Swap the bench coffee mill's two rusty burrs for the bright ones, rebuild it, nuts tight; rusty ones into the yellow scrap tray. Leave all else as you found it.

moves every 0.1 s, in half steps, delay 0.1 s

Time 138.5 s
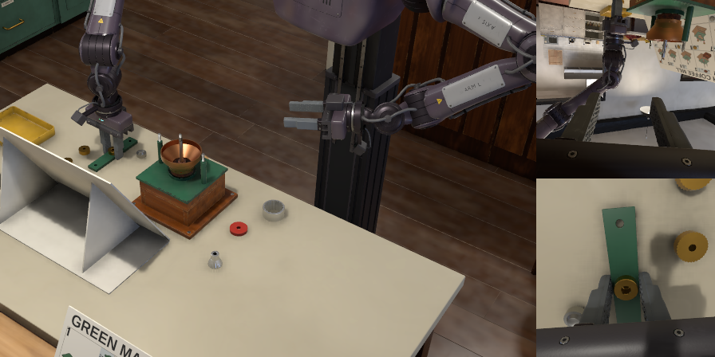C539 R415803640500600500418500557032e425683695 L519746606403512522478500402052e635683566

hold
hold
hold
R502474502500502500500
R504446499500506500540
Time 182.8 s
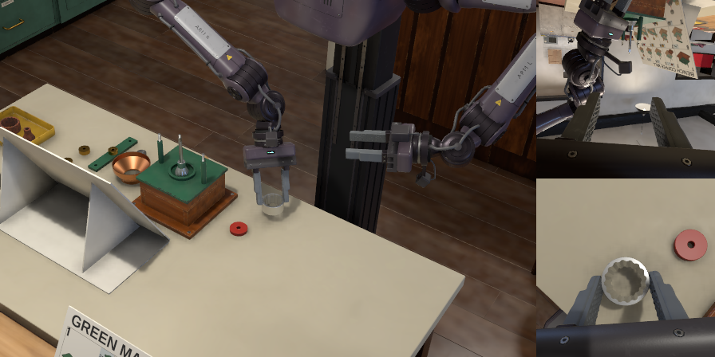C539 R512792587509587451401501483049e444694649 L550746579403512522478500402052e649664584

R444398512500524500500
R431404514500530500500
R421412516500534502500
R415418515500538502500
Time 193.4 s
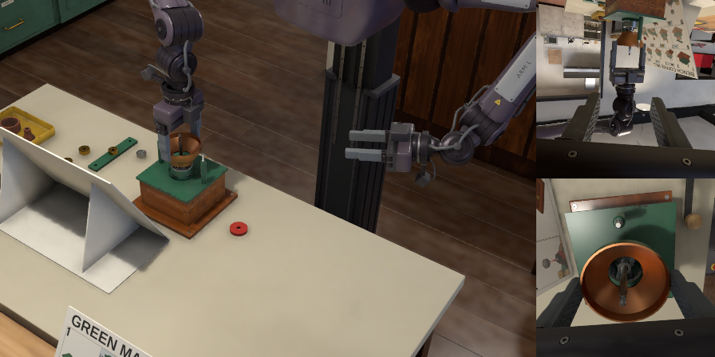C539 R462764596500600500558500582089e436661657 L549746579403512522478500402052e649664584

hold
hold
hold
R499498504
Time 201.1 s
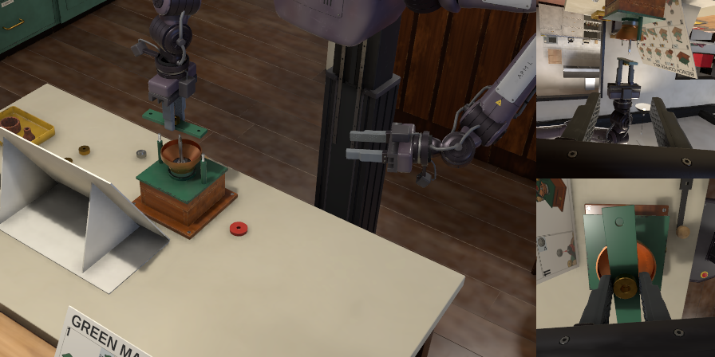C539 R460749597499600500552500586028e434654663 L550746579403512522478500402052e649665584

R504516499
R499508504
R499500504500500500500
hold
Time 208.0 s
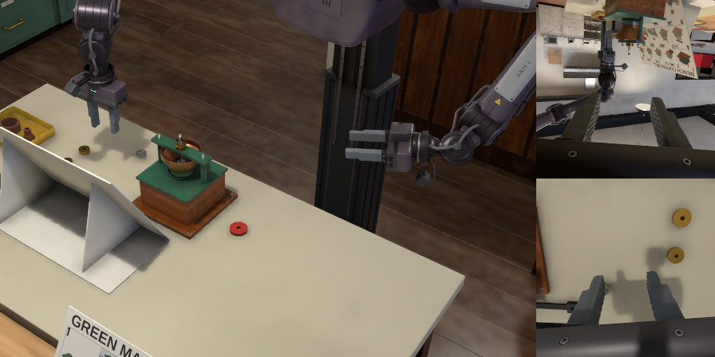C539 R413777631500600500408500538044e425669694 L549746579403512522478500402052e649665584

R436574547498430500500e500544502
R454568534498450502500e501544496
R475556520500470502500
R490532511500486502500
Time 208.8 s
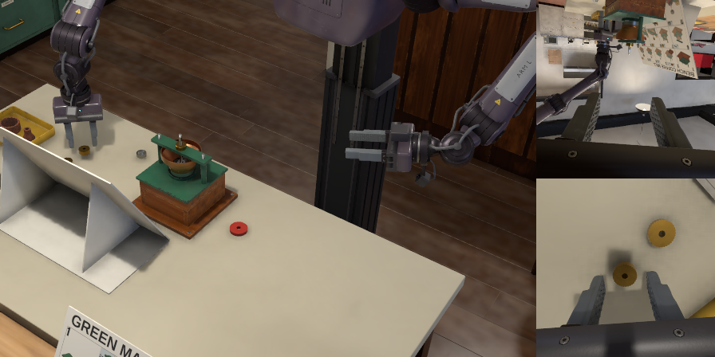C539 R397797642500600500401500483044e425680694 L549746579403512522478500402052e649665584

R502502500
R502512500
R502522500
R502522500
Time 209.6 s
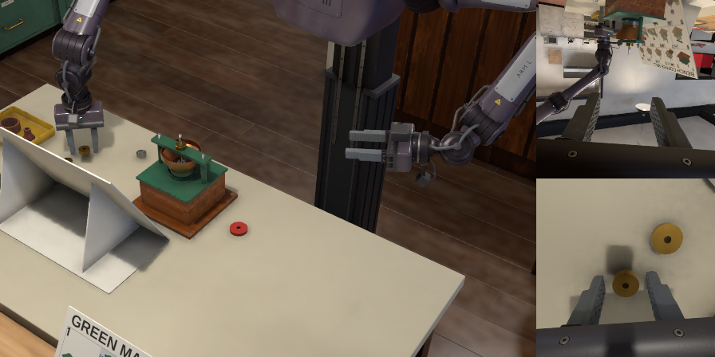C539 R397802641500600500401500483044e425683692 L549746579403512522478500402052e649665584

R502500502500500500472
hold
hold
hold
hold
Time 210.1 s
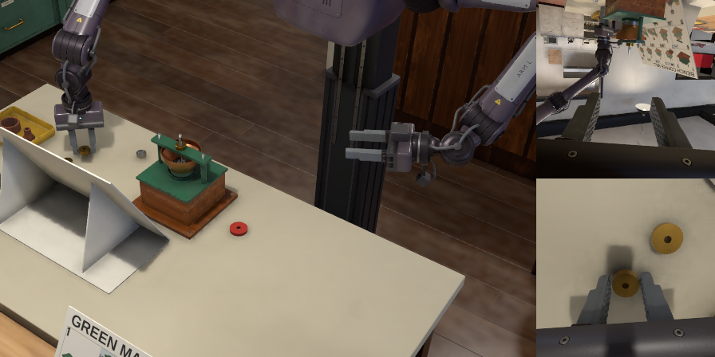C539 R398802641500600500401500483026e425683691 L549746579403512522478500402052e649665584

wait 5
R502498500
hold
hold
hold
R509466497500496500500
R518436489500490500500
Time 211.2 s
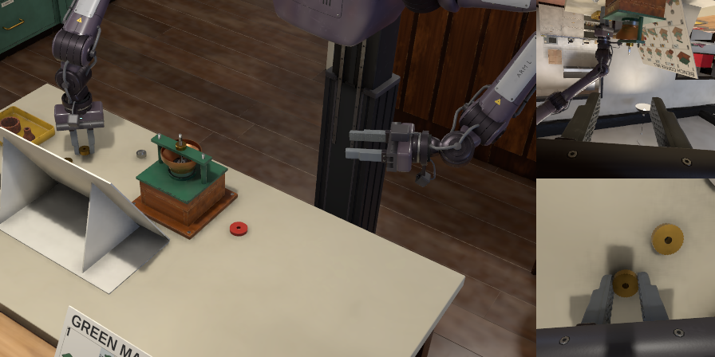C539 R398802641500600500401500483025e425683691 L549746579403512522478500402052e649665584

R536418475500480500500
R558416462500470500500
R570418454500464500500
R575424449500462498500
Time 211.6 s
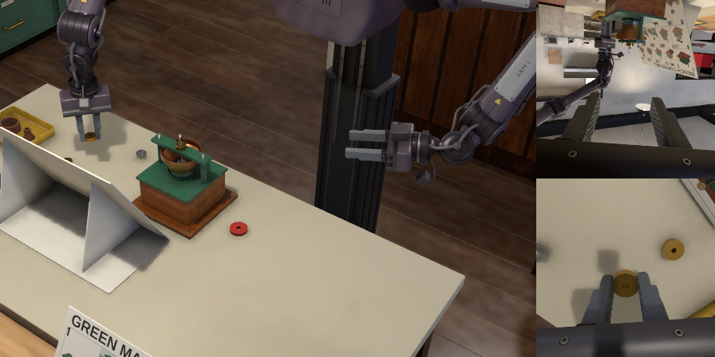C539 R405786636500600500405499469025e424675695 L549746579403512522478500402052e649665584

R577430445500460498500
R579436447500458500500
R583438446500456500500e507464453
R583440446500456500500
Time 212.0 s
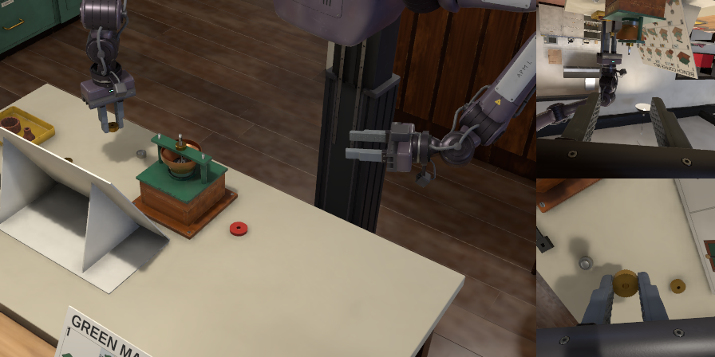C539 R422770624500600499419499441025e425668691 L549746579403512522478500402052e649665584

R584442442500456500500
R586446442500454498500
R586450442500454500500
R588454440500454500500
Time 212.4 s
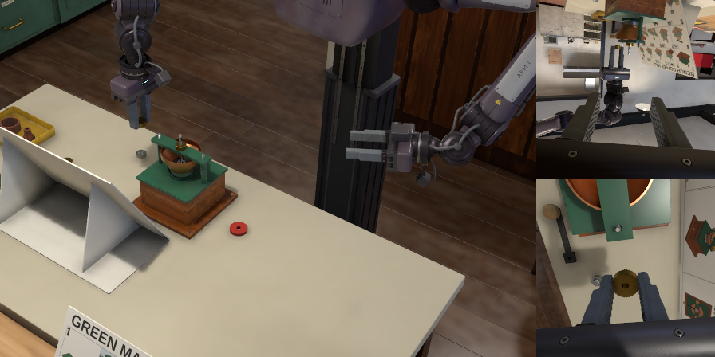C539 R440758611500600500444500417025e428660678 L550746579403512522478500402052e649665584

R590460439500452500500
R592468439500452500500
R592484439500452500500e549484416
R586504442500454498500e553492419
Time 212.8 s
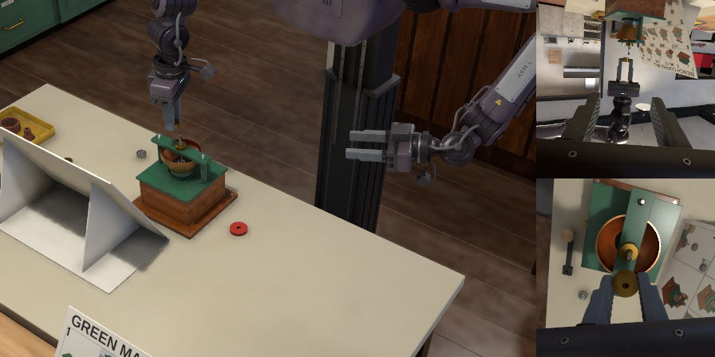C539 R460749597500600500477500403025e435655662 L550746579403512522478500402052e649665584

R561528459498466500500
R534546479498482500500
R511540496
R500526502
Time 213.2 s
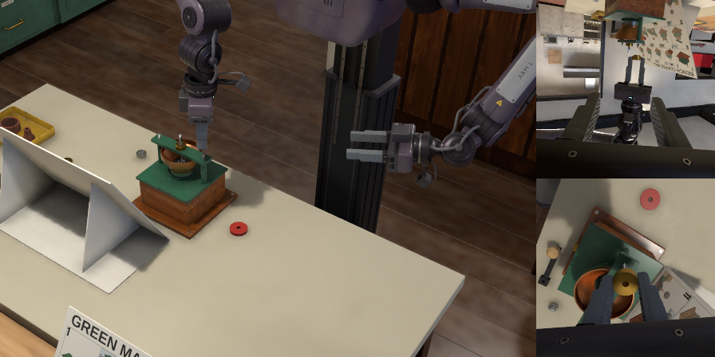C539 R474755587500600500503500400025e443656648 L550746579403512522478500402052e649665584

hold
hold
hold
R500500502500498500500
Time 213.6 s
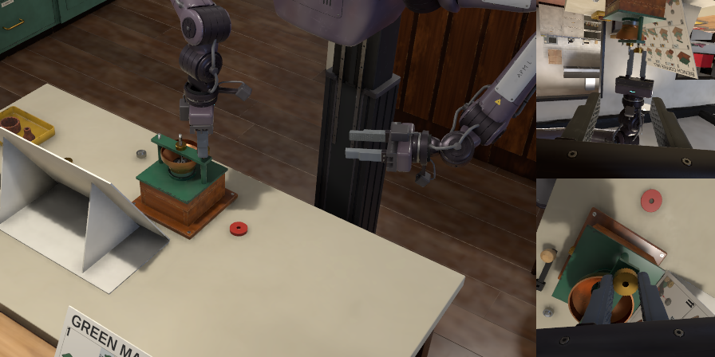C539 R474758587500600500503500400025e444658648 L549746579403512522478500402052e649665584

hold
R499498504
hold
R497500504
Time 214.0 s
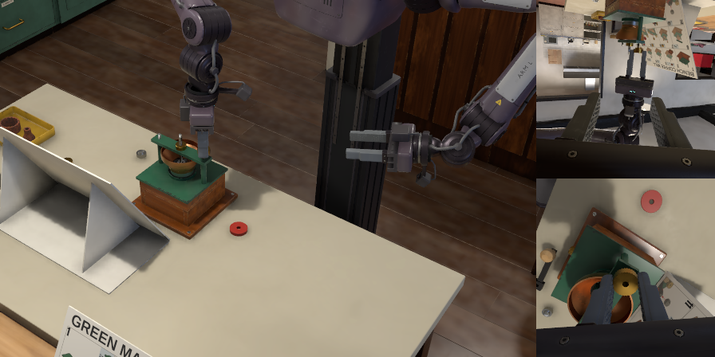C539 R474758587500600500504500400025e444658648 L550746579403512522478500402052e649665584

R495500503
R495504503
R499506504
R499508504
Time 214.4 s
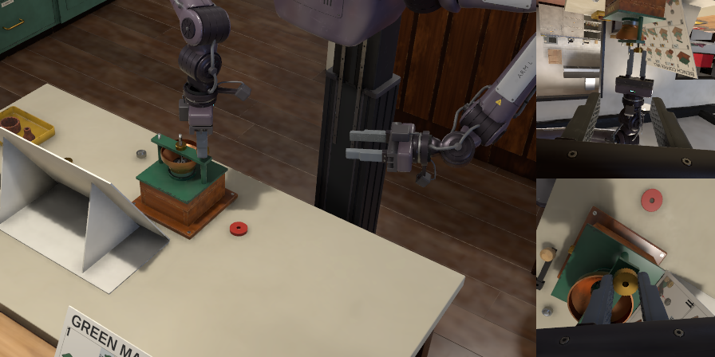C539 R474758587500600500504500400025e443659648 L550746579403512522478500402052e649665584

R500510502
R500508502
R498506502
hold
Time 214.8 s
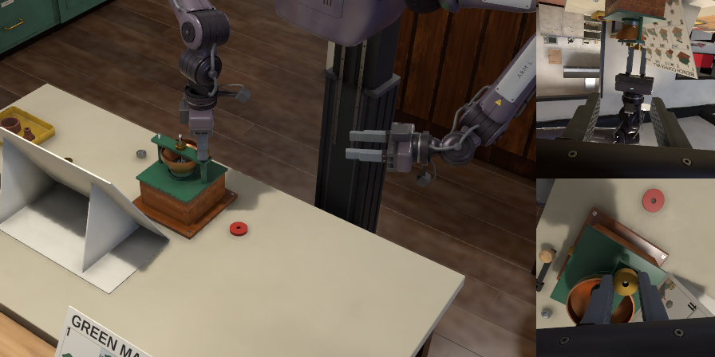C539 R474760587500600500504500400025e443660647 L550746579403512522478500402052e649665584

hold
hold
R500504502498548500500
R500504502498594500500
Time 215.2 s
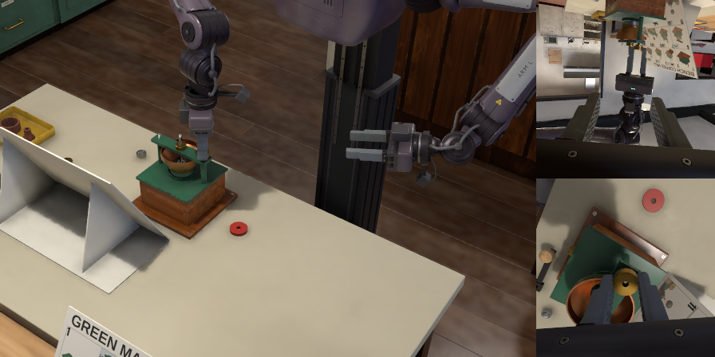C539 R474760587500600500504500400025e444660647 L550746579403512522478500402052e649665584

R500504502500608500500
R500504502500610500500e501514496
R500504500498612500500e503502496
R500504500500612500500e503502496
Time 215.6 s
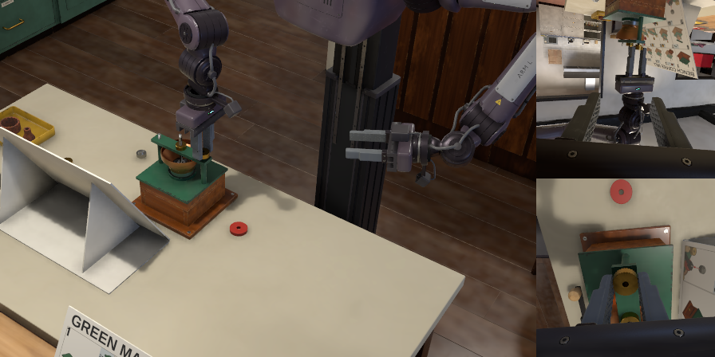C539 R474760587500600500434500425025e442664648 L550746579403512522478500402052e649665584

R500504500500612500500e500506498
R500504500498610500500e500502500
R500504500500610500500e503504496
R498504500500612500500e503502496
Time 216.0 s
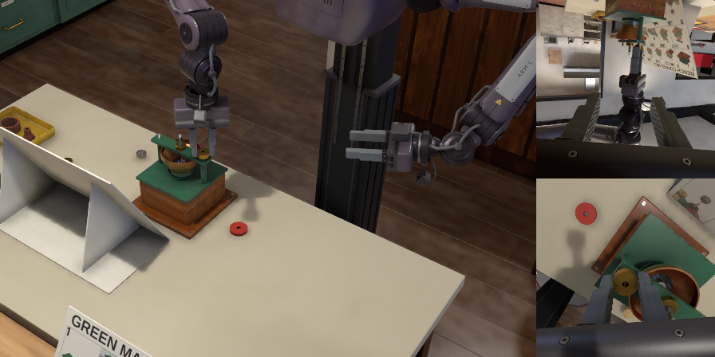C539 R474760587500600500400500498025e442664648 L550746579403512522478500402052e649665584

R498504500498612500500e502496498
R498504500500612502500e503502496
R498504500500610502500e503502496
R498504500498610500500e503504496
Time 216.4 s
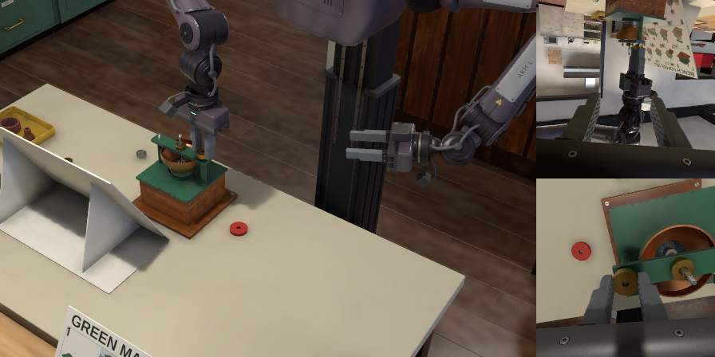C539 R474760587500600500432500573025e442664648 L550746579403512522478500402052e649665584

R498504502500610500500e503504496
R498504502500612500500e500508498
R498504502500612502500e503504496
R498504502500612500500e503504496
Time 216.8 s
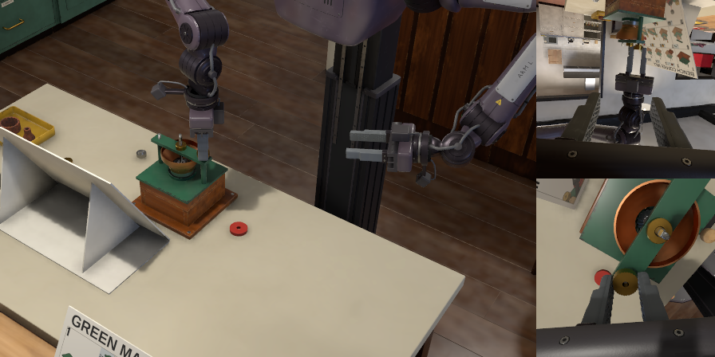C539 R474760587500600500508500600025e442664648 L550746579403512522478500402052e649665584

R498504502500610500500e503502496
R498504502500610500500e503504496
R498504502500612500500e503502496
R498504502500612500500e503504496
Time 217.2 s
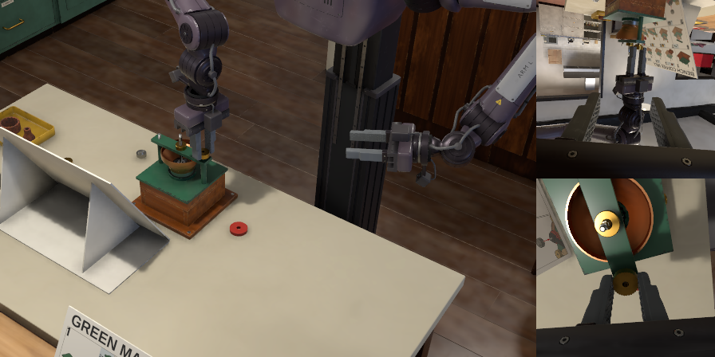C539 R474760587500600500579500562025e442664648 L550746579403512522478500402052e649665584

R498504502500612500500e505498495
R500504502500612500500
R500504502500610500500e498522498
R500504502500602500510
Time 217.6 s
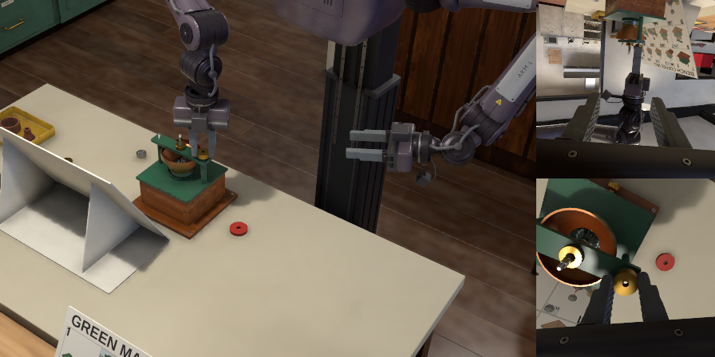C539 R474760587500600500598500482025e442665648 L550746579403512522478500402052e649665584

R500504502500566500500
hold
hold
hold
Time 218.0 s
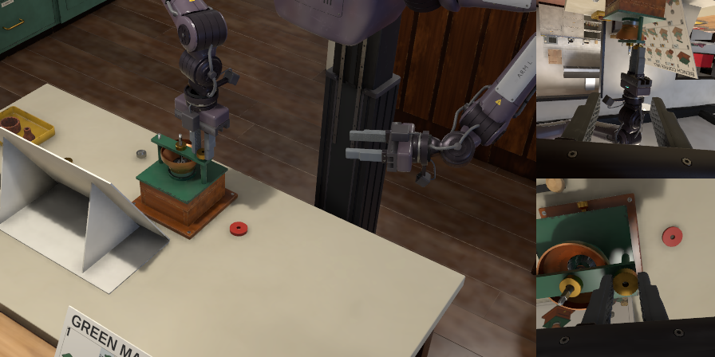C539 R474761587500600500578500438025e441668649 L550746579403512522478500402052e649665584

hold
hold
hold
R499498504
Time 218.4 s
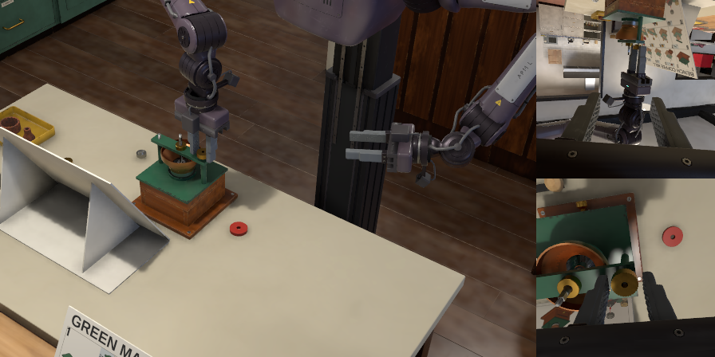C539 R474761587500600500578500438035e441668648 L550746579403512522478500402052e649664584

hold
R497500504
hold
hold
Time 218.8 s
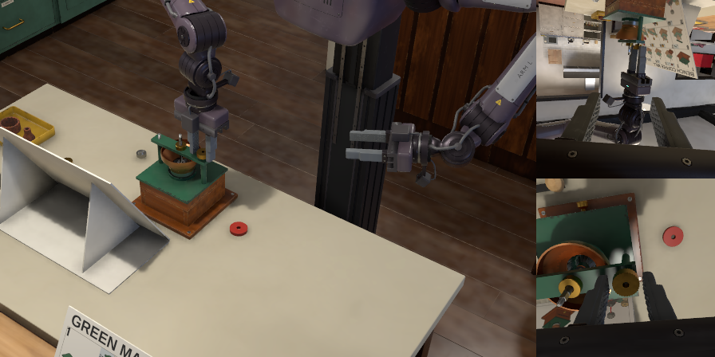C539 R474761587500600500578500438035e441668649 L550746579403512522478500402052e649664584

hold
R501498504500454500500e505484497
R499498504500406500500
R499498504500390500500
R501498504500390500500e514470490
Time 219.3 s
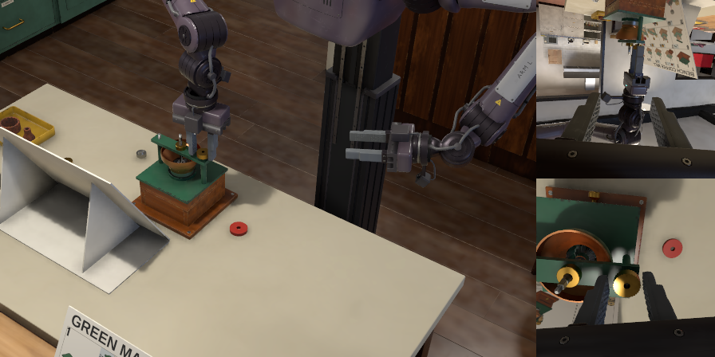C539 R474761587500600500595500468035e441665648 L550746579403512522478500402052e649665584

R500498502498388500500
R500498502500388500500
R500500502500390500500e518472489
R500500502500390500500
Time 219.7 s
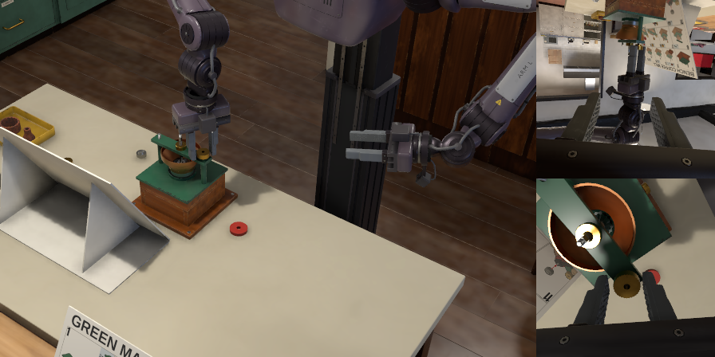C539 R474761587500600500587500550035e444659647 L550746579403512522478500402052e649665584

R499498504500388500500
R499498504498388500500e519466493
R499498504498388500500
R500498502500390500500
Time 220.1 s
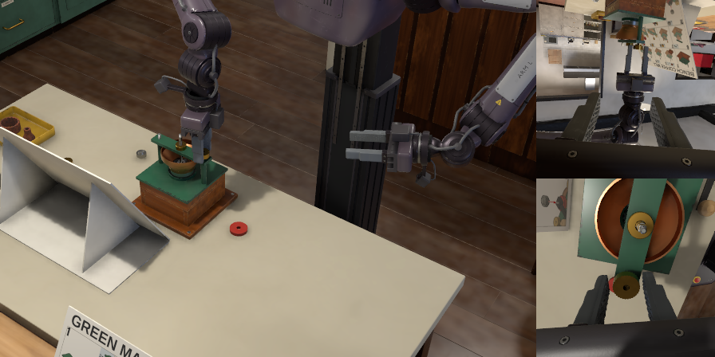C539 R474761587500600500520500598035e447652646 L550746579403512522478500402052e649664584

R500498502500390500500e513486494
R500498502498388500500e509492495
R499500504498388500500e507494497
R499498504500390500500e500504498
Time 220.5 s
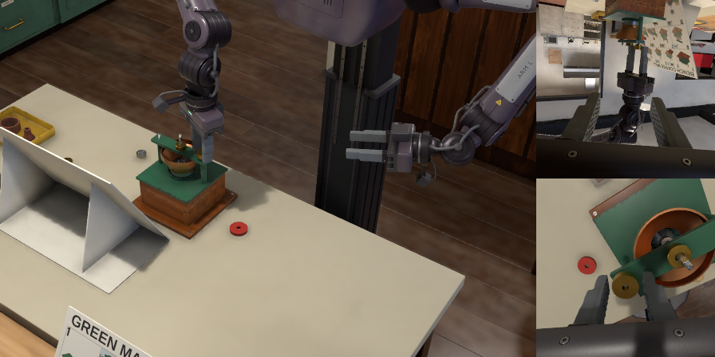C539 R474761587500600500440500580035e450648645 L550746579403512522478500402052e649664584

R501498504500390500500e500506498
R501500504500390500500e503502496
R500500502500388502500e500502498
R500498502498388500500e500504498
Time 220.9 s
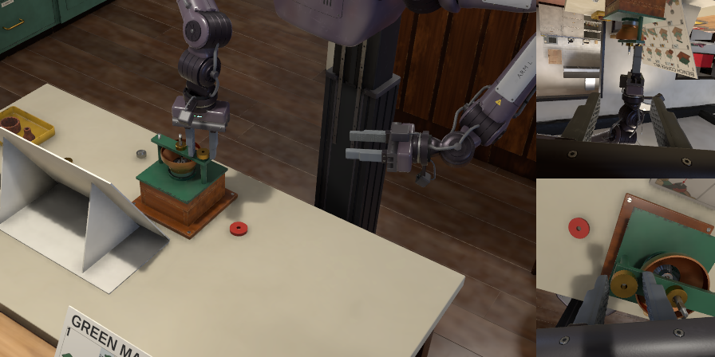C539 R474761587500600500400500509035e451648645 L550746579403512522478500402052e649665584

R499498504500390500500e502500498
R499498504500390500500e503500496
R500500502500388500500e498506498
R500500502500388500500
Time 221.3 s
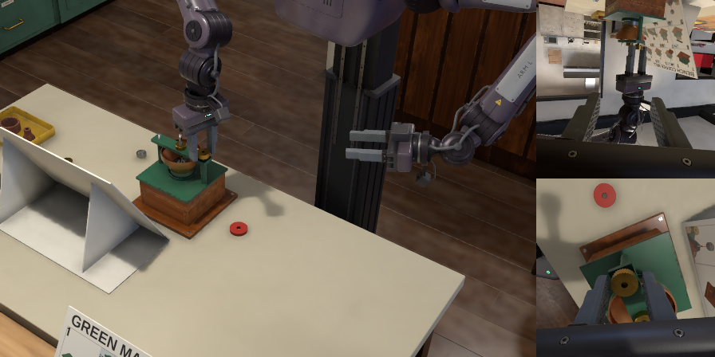C539 R474761587500600500427500431035e451648645 L550746579403512522478500402052e649664584

R499498504500390500500e505498497
R501498504500396500481
R499500504500436500500
R500498502500478500500
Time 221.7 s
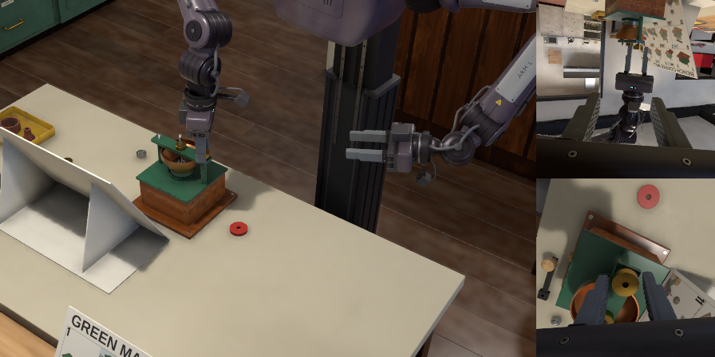C539 R474761587500600500501500400035e451646644 L550746579403512522478500402052e649664584

hold
hold
hold
R499498504498508500500
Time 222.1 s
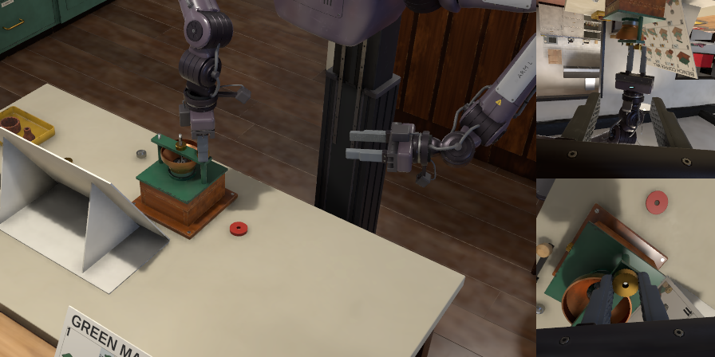C539 R474761587500600500511500401025e452646644 L550746579403512522478500402052e649665584

R499498504498548500500
R499500504500590500500
R500500502500608500500
R500500502498612500500
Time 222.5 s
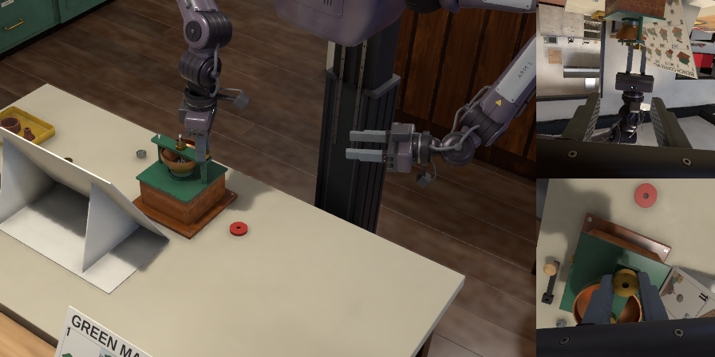C539 R474761587500600500476500403025e450649645 L550746579403512522478500402052e649665584

R500500502500612500500
R500500502500614500500
R498500502498614500500
R498500502500612500500
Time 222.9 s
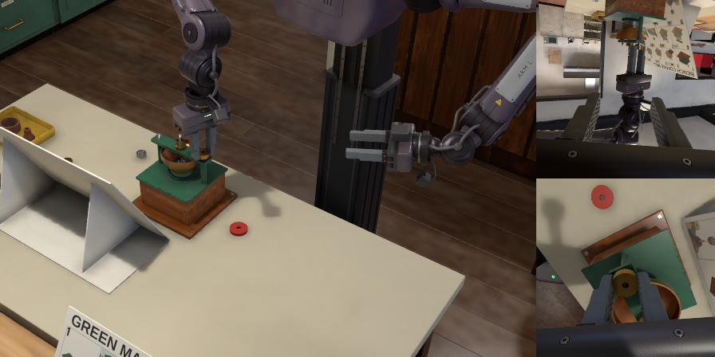C539 R474761588500600500411500454025e445656647 L550746579403512522478500402052e649665584

R498500502500612500500
R498500502500612500500e494526501
R496500501500612500500
R496500501500614500500e500508498
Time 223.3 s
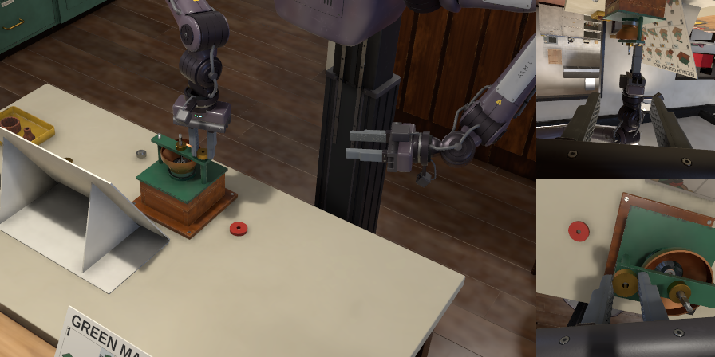C539 R474761588500600500407500537025e442663648 L550746579403512522478500402052e649665584

R496500501500614500500e503504496
R496500501500612500500e505498495
R496500501500612500500
R495500503500612500500e505500495
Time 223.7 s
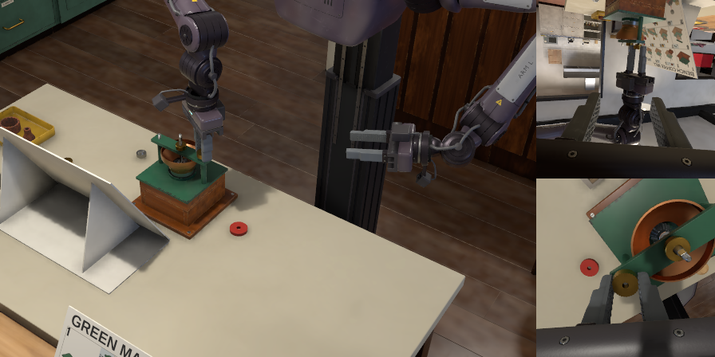C539 R475761587501600500467500594025e442664648 L550746579403512522478500402052e649665584

R495500503500614500500e505490497
R495500503500614500500e502494498
R495500503500614500500e503504496
R495500503500612500500e503504496
